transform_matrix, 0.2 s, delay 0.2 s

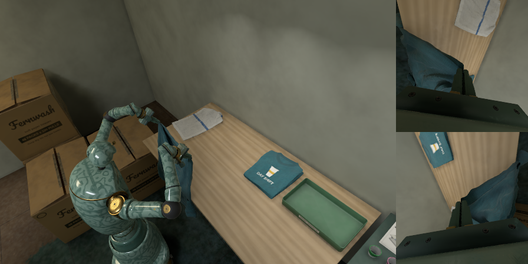R 544 -213 388, 61 14 -78, -79 0 -61, 2. L 545 215 385, 61 -13 -78, 79 0 61, 3. Base. Camera 192 -1112 1428, 33 67 -67, 82 -55 -14
right matrix: 0.091 -0.789 0.607 0.544 -0.990 -0.004 0.143 -0.213 -0.111 -0.614 -0.781 0.388; gripper: 0.002
left matrix: 0.082 0.791 0.607 0.545 0.991 0.000 -0.134 0.215 -0.106 0.612 -0.784 0.385; gripper: 0.003
base: 0.000 0.000 0.000

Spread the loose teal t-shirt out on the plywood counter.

right matrix: 0.090 -0.791 0.606 0.545 -0.990 -0.004 0.143 -0.213 -0.111 -0.612 -0.783 0.387; gripper: 0.000
left matrix: 0.081 0.792 0.605 0.547 0.991 0.000 -0.134 0.216 -0.106 0.610 -0.785 0.384; gripper: 0.000
base: 0.023 0.000 0.000
